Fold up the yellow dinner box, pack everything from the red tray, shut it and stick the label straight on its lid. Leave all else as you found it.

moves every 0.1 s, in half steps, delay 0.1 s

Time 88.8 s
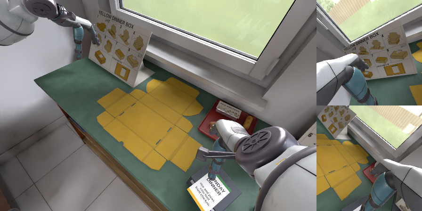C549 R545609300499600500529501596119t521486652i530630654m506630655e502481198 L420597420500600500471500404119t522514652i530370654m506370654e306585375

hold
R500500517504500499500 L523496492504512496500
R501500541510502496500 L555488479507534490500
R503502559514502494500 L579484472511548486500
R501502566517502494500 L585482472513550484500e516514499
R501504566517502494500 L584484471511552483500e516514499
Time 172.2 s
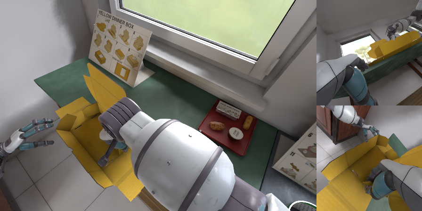C549 R472638316533594499420528553017t526554650i532574652m504609652e556566227 L375671344579537549468593480119t522514652i530370653m506370654e361639221

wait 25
L511504517t500492502i500506502m500503501
L525506531t500489502i500510502m500507501
L534506540i500508501m500509500
L532506538t500494500i500504500m500504500
L530504538i500502500m500504500
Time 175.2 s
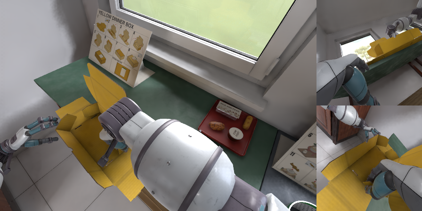C549 R472638316533594499420528553017t526554650i532574652m504609652e556566227 L379671349579537549468593480106t522504653i530380655m506377655e364638227

L527500538t500498500i500501500m500501500
L515476533500504500500t500492501i500506501m500504500
L501448527499510501500t500501500i500501500m500502500
L494430520499518504500e474458534
L500428517497524506500
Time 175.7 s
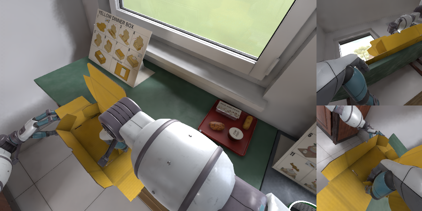C549 R472638316533594499420528553017t526554650i532574652m504609652e556566227 L384664358581538545467593482096t522499654i530383655m506382655e365630237

L506428511493526504500
L514432506486524503500
L518446490470514498500
L523462477456502493500i500499499
L524472470451492487500
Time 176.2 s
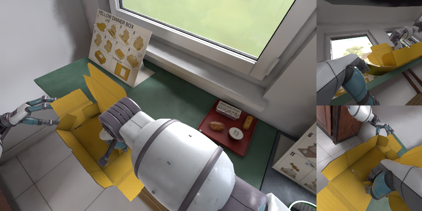C549 R472638316533594499420528553017t526554650i532574652m504609652e556566227 L387647357586543526462590478100t522502653i529383655m506382655e362624241

L524470470451488487500i501498499e471554408
L524472470451488487500e464540412
L524466470452488488500i501498500
L528462469452488491500i501498500
L534456469452488494500
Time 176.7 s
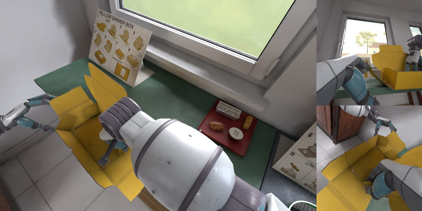C549 R472638316533594499420528553017t526554650i532574652m504609652e556566227 L394637348589545512473570434100t522502653i530382654m506382655e350636216

L540454469452490497500
L540456469456492501500
L528472480470494501500i500499500
L513490493
L504500501496500499500
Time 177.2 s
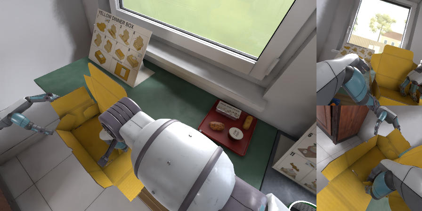C549 R472638316533594499420528553017t526554650i532574652m504610652e556566227 L402627340588547502479543412101t522502653i530381654m506382655e336630207

hold
hold
Li500501500
L503504503501500499500
L517502506507500499500
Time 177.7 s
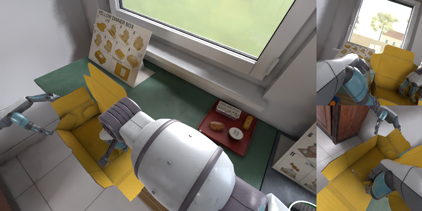C549 R472638316533594499420528553017t526554650i532574652m504609652e556566227 L403627340588547502479542412101t522502653i530381654m506382655e336630207

L532498507513502496500
L542496509514504497500
L542498509513508499500i501501501
L538498510513512504500t500499500e521500530
L537498511511518509500e513488541
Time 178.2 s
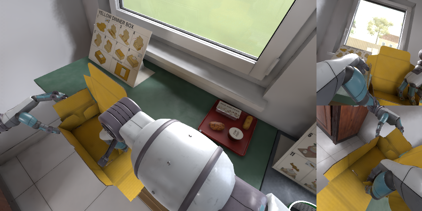C549 R472638316533594499420528553017t526554650i532574652m504609652e556566227 L410625341589545504478551417101t522503653i530381654m506382655e342634209

L532498510513522518500e501474550
L530500504514524526500e493464549
L527500502514522534500t500498501
L528500497514520540500
L530504496513514547500t499497501i500500499
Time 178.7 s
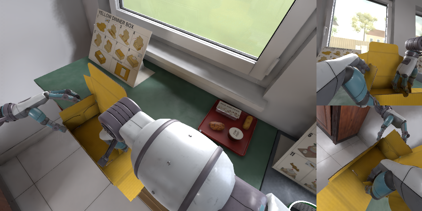C549 R472638316533594499420528553017t526554650i532574652m504609652e556566227 L418625341577563493451553431102t522504653i530382655m506382655e341624222

L531506494510508547500i500498500
L534510492505502545500t500494501i500501500m500502500
L535514487501494541500t501492501i500502501
L535516487494490540500
L534520489490488535500t501492501i500502500
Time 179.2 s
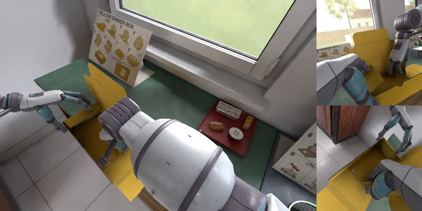C549 R472638316533594499420528553017t526554650i532574652m504609652e556566227 L425626338547588495431533435100t521503653i530383655m505382654e331609228

L523516497493492524500t501492501i500502500m501503500
Lt501492501i500503500
Lt501493501i500501500
Lt502495501i500499500
L500508503500502500500t501497501i500497500m499501501
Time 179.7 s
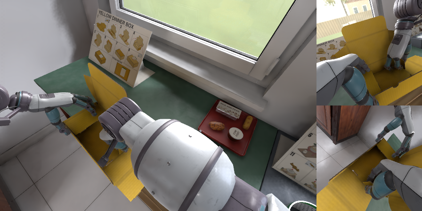C549 R472638316533594500420528553017t526554650i532574652m504609652e556566227 L428628337534594494430521431097t520501653i530386655m507383654e330605231

L484506499510516510500t501498500
L469504494518534521500
L462502493523544526500t500496500i500501500m500503500
L463504497520546523500t500495501i500503500
L470504507514550520500t500503500i500498499m500500499
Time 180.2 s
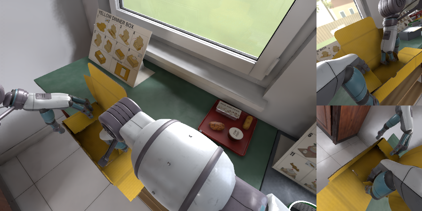C549 R472638316533594500420528553017t526554650i532574652m504610652e556566227 L422628335522598500416519450096t521499654i530383655m506382655e329601232

L477504517507552516500i500497499
L489504514501534510500t500505499
Lm500501501
hold
R500502503500500500500 L500504503500500500500m500502501
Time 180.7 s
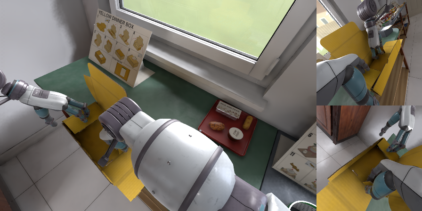C549 R472638316533594499420528553017t526554650i532574652m504609652e556566227 L417628337512599503402512481100t521502653i530382655m506380654e333599238

Lm500503501
Rm502500502 L500504503
Rm502495503
Rm503492504
Rm503492504
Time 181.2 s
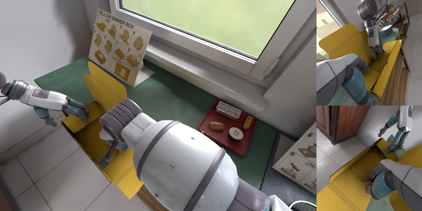C549 R472638316531595502420526554018t526555650i532574652m505613653e558567226 L417628337512599503402512482100t521502653i530382654m506382655e333599238

R503510497m503493503 L500502506499506501500
R504516496490498493500m503497502 L499504516499528507500m500502500e547510538
R506522494484498490500 L497504528497552511500
R507528496483498489500 L498504535496562513500m500502499
R509530494484498490500m499508499 L500502525497546511500
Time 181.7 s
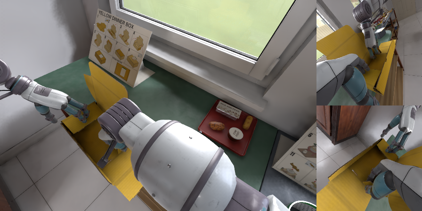C549 R471637316533594500420528553015t526555650i532574652m507606655e556566227 L416628340509600500401509507100t521502653i530382654m506382655e345599250

Rm498513499 L501504513499520507500
Rm498515499 L500504503
Rm499516500 Lm500499501
Rm501512501
Rm504508502
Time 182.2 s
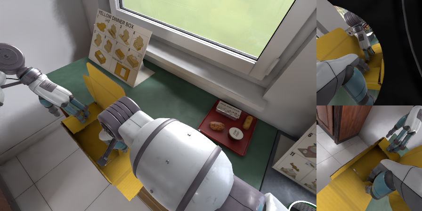C549 R472638315534594498420530552017t526555650i532574652m504610651e556566227 L416627342505600499402506521100t521502653i530382654m506383654e349598253

hold
Lm500499500
hold
hold
Le496494501
Lm500499501e483476503
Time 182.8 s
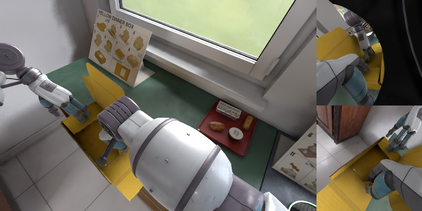C549 R472638315534594498420530552017t526555650i532574652m505610650e555566227 L416627342505600499402505521100t521502653i530382654m506382654e349598253

Le475462503
Le472456503
Le475456503
Le477458503
Le480458503
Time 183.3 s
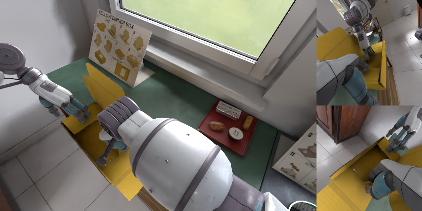C549 R472638315534594498420530552017t526555650i532574652m505610650e556566227 L416627342505600499402505521100t521502653i530382654m506381655e343589254

Lm500500499e483462503
hold
hold
Lm500501500
Lm500502500
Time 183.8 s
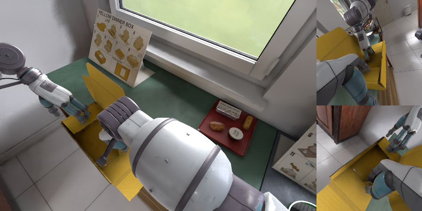C549 R472638315534594498420530552017t526555650i532574652m505610650e555566227 L416627342505600499402505521101t521502653i530382654m506381654e340582254

hold
Lt500499500i500502500
L501504507500506500500t500496500i500505500m500505501
L504504510500512503500t500495500i500506500m500506501
L508504511500514503500t500495500i500506500
L508506511500514503500t500495500i500506500m500505500
L508506511500516503500t500496500i500506500m499505500
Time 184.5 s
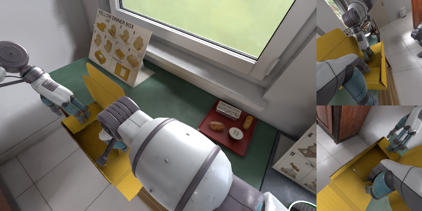C549 R472638315534594498420530552017t526555650i532574652m505610650e555566227 L417627343505600499404505528090t521497653i530388654m506385655e343582256

L507506513500516503500t500496500i500506500m499505500
L507504510500516503500t500496500i500506500m500505500
L507504510500516503500t500496500i500505500m500505500
L507506510501516504500t500496500i500505500m500505500
L507506510501514504500t500496500i500505500m500505500
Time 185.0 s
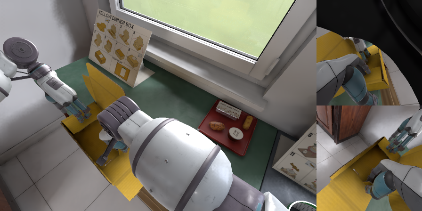C549 R472638315534594498420530552017t526555650i532574652m505610650e555566227 L419627345503600499410504543076t521491653i530398654m506391654e351583262

L508506509500514503500t500496500i500505500m500505500
L508506509500516503500t500496500i500505500m500505500
L510506507500516503500t500496500i500505500m500505500e521490516
L510506507500516503500t500496500i500505500m500505500
L510506507500516503500t500496500i500505500m500505500
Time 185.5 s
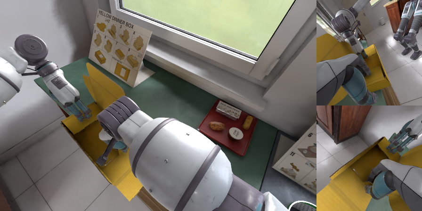C549 R472638315534594498420530552017t526555650i532574652m505610650e555566227 L421627346502600499416502554064t521485653i530405654m506398654e356582265

L511508506500516503500t500496500i500505500m500505500
L514510503501514501500t500496500i500505500m500505500
L516510501501514501500t500496500i500505500m500505500
L513516501501510501500t500496500i500505500m500504500
L507524504t500496500i500505500m499504500
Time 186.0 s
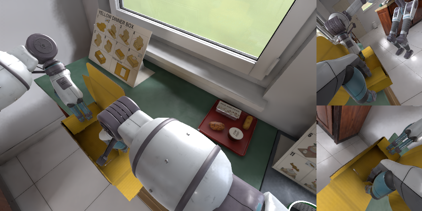C549 R472638315534594498420530552017t526555650i532574652m505610650e555566227 L424628346501600500425501566049t521479653i530412654m506406654e362581268

L503528506t500496500i500504500m499504500
L501528507t500495500i500504500m500504500
L503528506t500495500i500499500m500504500
L503528506t500495500m500504500
L499526507t500495500m500504500
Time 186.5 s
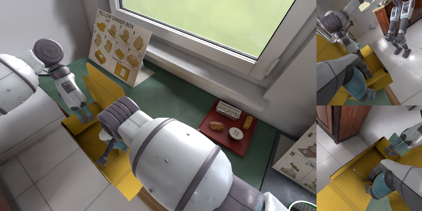C549 R472638315534594498420530552017t526555650i532574652m505610650e555566227 L425633346500600500426500567038t521472653i530416654m506413654e364583268

L497522508t500495500m500499500
L494520508t500495499i500504500m500501500
L494518508t500496499
L494518508t500496499i500505499m500503500
L496516507t500497499
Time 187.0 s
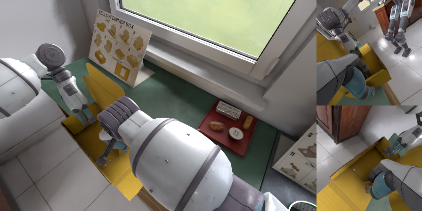C549 R472638315534594498420530552017t526555650i532574652m505610650e555566227 L424637347500600500426500567029t522466653i530417655m506415654e365584268

L494514508i500503500m500502500
L494510508t500498500i500502500
L496506507t500498500i500503500m500501500
Lt500497500i499505499m500502500
Lt500496499i499506498m500503499
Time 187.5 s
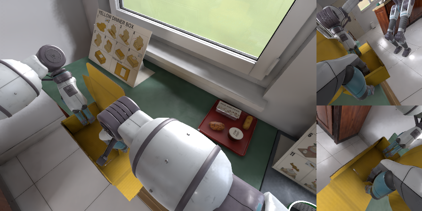C549 R472638315534594498420530552017t526555650i532574652m505610650e555566227 L423638348500600500426500567024t522462652i530418655m506417654e366584268

R500504503500500500500 L500504503t500495499i500507498m500504499
Lt500495499i500507499
Rm500499503 Lt500494499i500506499
Rm499495503 Lt501492498i500506499
Rm498492504 L500504503t501490497i500508498m500503499
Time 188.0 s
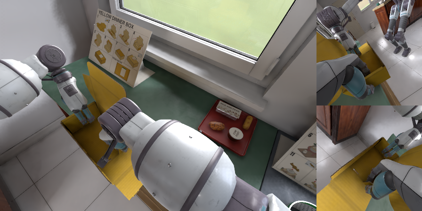C549 R472638315533594500420528553017t526555650i532574652m506611652e557566227 L423638348500600500426500567021t522461652i530420654m506419654e365584268

Rm498492503 Lt501490497
R506516500492498494500m499495503 L497502506t501489497i499509497m500504499
R507526499487496493500m501503502 L496502510i499510497
R507528499487498493500 L494500511t501488497i499511497
Rm503511500 L496498510500500500500t501488497i500512497m501505499
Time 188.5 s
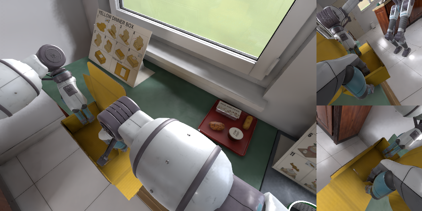C549 R472638316534594499419530551013t526555650i532574652m504603654e555567227 L423638349500600500426501567019t522459652i530420654m505419654e366584269

Rm506516500 Lt501488496i500513496m501506498
Rm507517500 Lt501487496i500514496
Rm508517500 Lt501486496i499515496m500507498
Rm508516500 Lt501485495
Lt501484495
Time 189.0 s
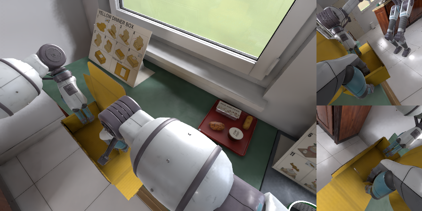C549 R473638315534594498420530552015t526555650i532574652m507608651e556566227 L423638349501600500426501567019t522459652i530420655m506419654e367584269

Lt502483494i500516495m500507497
hold
L497496506t502481493i500517494m500508497
L497492506
Lt502478492i499519494m501509497
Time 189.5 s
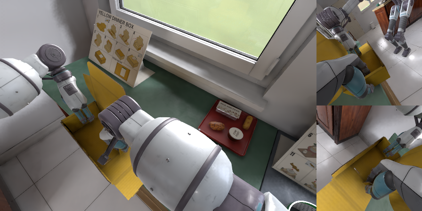C549 R472638315534594498420530552016t526555650i532574652m510610650e555567227 L423638349500600499426501567018t522458652i530421654m506420654e367584269

hold
Lt502478492i500517494m501508497
Lt503477492i500516495
Lt503478492m500505499
Lt503477491i499514495m500505499
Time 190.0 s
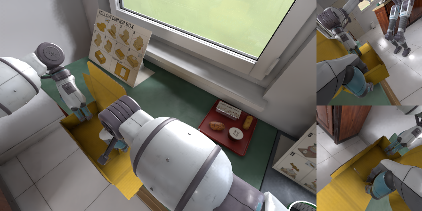C549 R472638315534594498420530552016t526555650i532574652m510609650e556567227 L422637349500600500426500567004t522453651i530429653m507427652e366584269

Lt503475490i499516494m500507498
Lt503474489i500518493m500507497
Lt503473488m500508497
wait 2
L504506504
L506514506
L507518507
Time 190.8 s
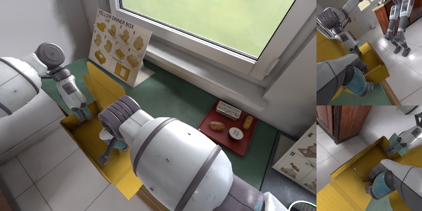C549 R472638315534594498420530552016t526555650i532574652m510609650e555567227 L422638350500600500426500567003t523453651i531430653m506429653e367584269

L510518507
L511524509
L511530509
L511532509
hold
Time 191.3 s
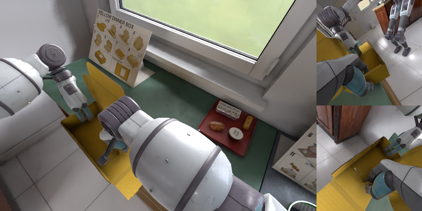C549 R473638315534594498420530552016t526555650i532574652m510610650e555567227 L423638350500600500426500567003t524453651i531430653m506429653e369584270

hold
L508528506510500490500
L507526504521500479500
L504524501528500475500
L504522501530500473500
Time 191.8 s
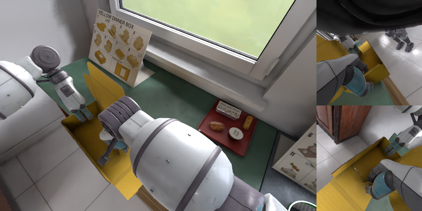C549 R472638315534594498420530552016t526555650i532574652m510610650e555567227 L423639350511599513426500567003t524453651i531430653m506428653e359587264

L506518503528500472500e432520452
L506516503528502472500e438514455
L504514501530502470500e441518452
L503512500530500470500
L504508499530500470500
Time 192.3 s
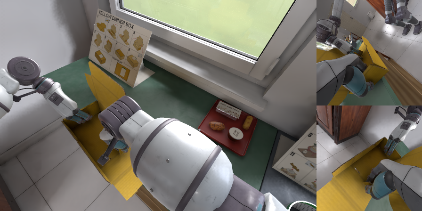C549 R473638315534594498420530552016t526555650i532574652m510610650e556567227 L423639351533587536426500567004t523453651i531430653m506428653e343591253

L506506500530500470500
L506504500530500470500
L503502500528500475500
L503502500518500482500
hold
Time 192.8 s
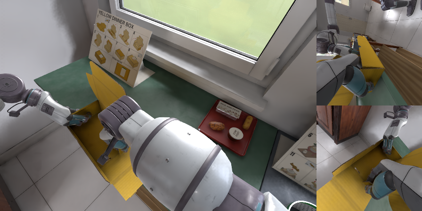C549 R472638315534594498420530552016t526555650i532574652m510609650e556567227 L424638351549568554426500567004t523454652i531431653m506429653e334596242

hold
L506506503
L504510501
L504512501
L504514501
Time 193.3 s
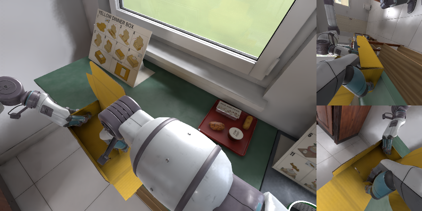C549 R472638315534594498420530552016t526555650i532574652m510609650e556567227 L424639351550568554426501567004t523454651i531431653m506429653e334596242

hold
L504514501
hold
Lt504472488
hold
L504518501
L504524501
L504528501
L504530501
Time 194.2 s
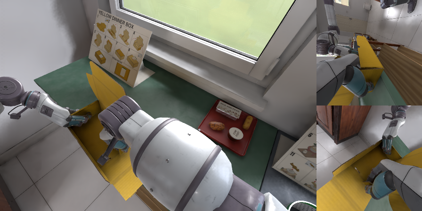C549 R473638315534594498420530552016t526555650i532574652m510610650e555567227 L424639351550568554426501567004t522454651i531431653m506429653e334597242

L506530503503502500500t503472488i498517493
hold
hold
L506530503
hold
